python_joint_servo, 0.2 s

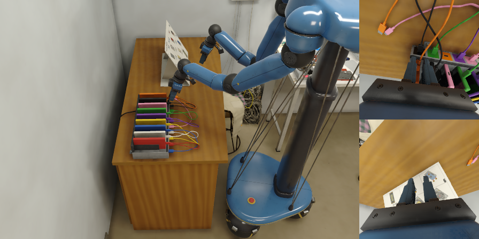R joints 28 7 111 4 -101 -11, 481 -409 908, 29 -8 -95, 27 96 0, 23. L joints -35 37 52 -15 -76 48, 621 -91 844, 33 7 -94, -19 98 0, 18. Torso joints 697. Base. Camera 322 1218 1915, 14 -72 -68, -98 -18 -1
right.servo_j([0.482, 0.125, 1.932, 0.067, -1.760, -0.190])
right.gripper.move(0.023)
left.servo_j([-0.604, 0.654, 0.904, -0.253, -1.322, 0.833])
left.gripper.move(0.018)
torso.move(0.697)
base.move(0.000, 0.000, 0.000)

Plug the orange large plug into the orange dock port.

right.servo_j([0.483, 0.124, 1.933, 0.068, -1.760, -0.190])
left.servo_j([-0.610, 0.630, 1.030, -0.251, -1.422, 0.813])
